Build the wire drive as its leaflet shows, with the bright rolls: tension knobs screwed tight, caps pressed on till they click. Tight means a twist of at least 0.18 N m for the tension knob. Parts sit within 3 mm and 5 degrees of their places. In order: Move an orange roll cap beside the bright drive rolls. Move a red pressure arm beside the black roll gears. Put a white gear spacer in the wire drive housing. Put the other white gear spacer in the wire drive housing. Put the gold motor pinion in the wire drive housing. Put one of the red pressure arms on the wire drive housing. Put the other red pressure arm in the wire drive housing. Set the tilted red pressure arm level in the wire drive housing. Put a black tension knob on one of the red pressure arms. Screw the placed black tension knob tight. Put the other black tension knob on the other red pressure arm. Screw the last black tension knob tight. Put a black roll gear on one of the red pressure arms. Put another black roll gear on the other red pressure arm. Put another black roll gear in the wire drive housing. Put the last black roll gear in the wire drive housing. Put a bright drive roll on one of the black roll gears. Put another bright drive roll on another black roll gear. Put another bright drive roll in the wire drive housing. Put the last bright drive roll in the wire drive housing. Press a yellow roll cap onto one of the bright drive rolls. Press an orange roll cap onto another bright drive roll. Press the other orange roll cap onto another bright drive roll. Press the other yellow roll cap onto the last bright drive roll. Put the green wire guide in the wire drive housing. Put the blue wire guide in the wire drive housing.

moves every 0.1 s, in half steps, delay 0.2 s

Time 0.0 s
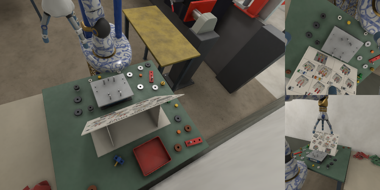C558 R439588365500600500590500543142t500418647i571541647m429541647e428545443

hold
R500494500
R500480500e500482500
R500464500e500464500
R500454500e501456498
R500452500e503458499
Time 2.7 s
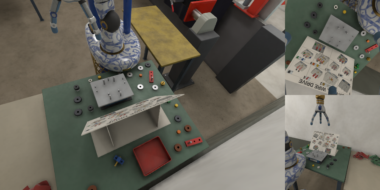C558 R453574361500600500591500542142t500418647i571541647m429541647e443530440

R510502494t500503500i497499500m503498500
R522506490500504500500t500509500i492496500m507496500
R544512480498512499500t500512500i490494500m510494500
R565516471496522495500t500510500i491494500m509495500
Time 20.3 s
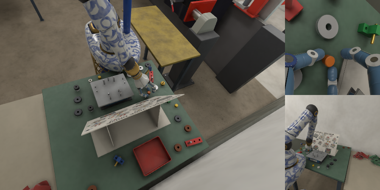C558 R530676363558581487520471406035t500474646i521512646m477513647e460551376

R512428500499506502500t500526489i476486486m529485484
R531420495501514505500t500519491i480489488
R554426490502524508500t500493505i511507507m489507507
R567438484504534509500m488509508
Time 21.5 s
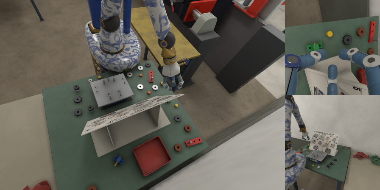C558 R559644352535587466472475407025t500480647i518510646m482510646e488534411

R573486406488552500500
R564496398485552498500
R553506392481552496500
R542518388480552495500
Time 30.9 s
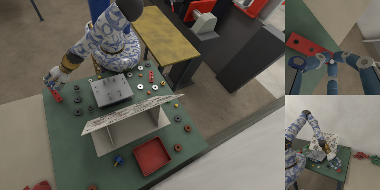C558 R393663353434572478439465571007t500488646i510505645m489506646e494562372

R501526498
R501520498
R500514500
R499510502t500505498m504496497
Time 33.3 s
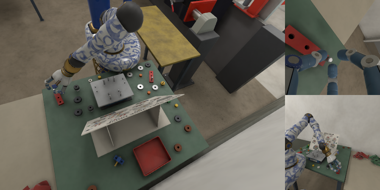C558 R393667353434572478439465571021t500481647i516509647m484509647e494565370

R497466501
R500478500
hold
hold
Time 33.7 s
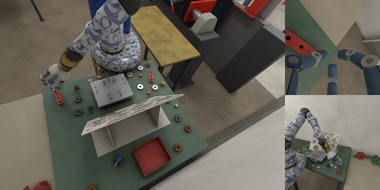C558 R393657353434572478439465571021t500481647i516509647m484509647e492554379

hold
B499500500
B491500500
R500498500 B477499500
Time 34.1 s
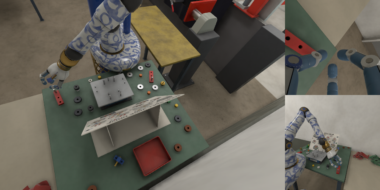C558 R393656353434572478439465571021t500481647i516509647m484509647e492554379

B462498499
B452498499
B448498499
R500500500 B451498499
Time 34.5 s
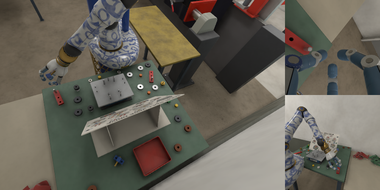C558 R387656364434572479439465571021t500481647i516509647m484509647e485554392

B459498499
B473498500
B488499500
hold
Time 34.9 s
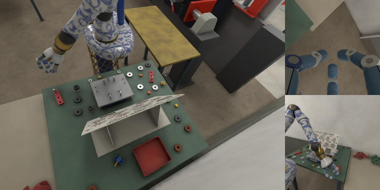C558 R378656381434572479439465572021t500481647i516509647m484509647e477554407

hold
hold
hold
hold
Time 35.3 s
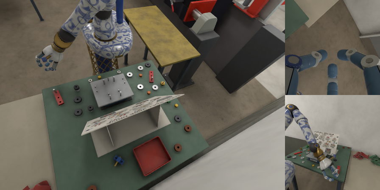C558 R377656382434572479439465571021t500481647i516509647m484509647e476554408

R512502500t500497500i503502500m497501500
R526504499504498498500t500492500i507505500m493504500
R549506496513490489500i507504500
R569508496521482480500
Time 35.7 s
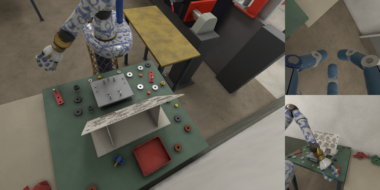C558 R378656382434572479439465572022t500481647i516509647m484510647e477554408

R590512497529474470500
R605512494536466463500
R609508492535460460500
R610504490531456458500
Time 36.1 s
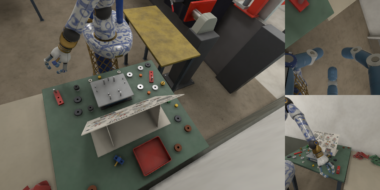C558 R396660382450585484424465555037t500473647i523513647m477513647e464539423

R610506490528456456500
R605510491523460456500
R592510493518466462500
R575510495511476469500
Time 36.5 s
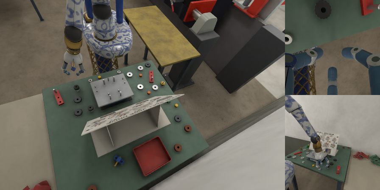C558 R420663380481598494404482522037t500473647i523513647m477513647e447534429

R550506497507486481500
R531504499
R514502499
R504502500499500497500
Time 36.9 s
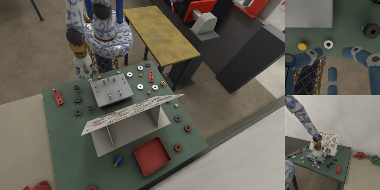C558 R434664379498600500400498506037t500473647i523513647m477513647e445535428

R500500500
hold
R500502500
R499512497
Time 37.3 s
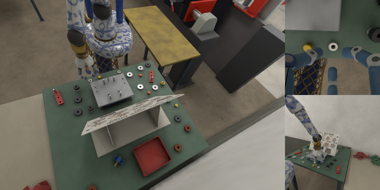C558 R436665379500600500400500506037t500473647i523513647m477513647e445535428

R499524497
R499538497
R498544499
R498540499
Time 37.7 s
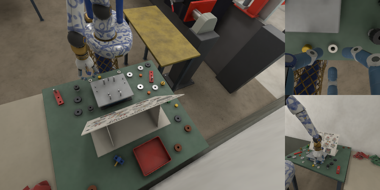C558 R436668379500600500400500506037t500473647i523513647m477513647e444538423

R500532500t500503500i497499500m503498500
R500522500t500505500i493496500m505497500
R500514500t500505500i496498500m505497500
R500506500t500505500i495497500m505497500
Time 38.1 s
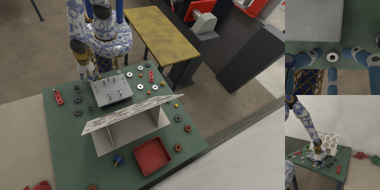C558 R436676379500600500400500506036t500474647i523513647m478513647e443541418

Rt500505500i496497500m505497500
Rt500502499i497498499m503498499
Rt500506497i492496496m508495496
Rt500509496i489494494m511494494
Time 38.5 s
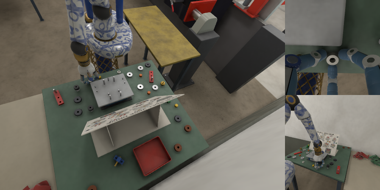C558 R436678379500600500400500506023t500480647i517510647m484510647e443542416

Rt500510496i487493494m513493493
Rt500510496i488493494m513493493
hold
R500498500m513493493
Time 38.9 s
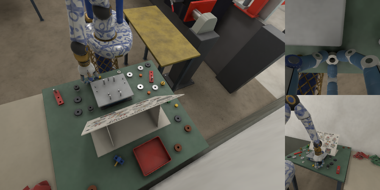C558 R436678379500600500400500506016t500483645i514508645m486508646e443542416

R500488500
R503474499
R515450495e506476538
R529432487
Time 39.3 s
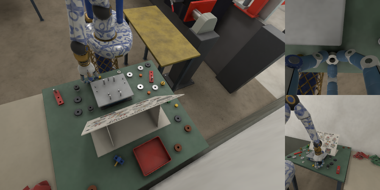C558 R436677379500600500400500506016t500484645i514508645m486508646e443541417

R546422476
R560420468
R567426465500502500500
R570438464
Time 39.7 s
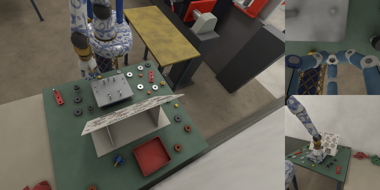C558 R442664376500600499400500506016t500484645i514508645m486508646e447536427

R563458467
R551480472
R533502482501502498500
R516514493
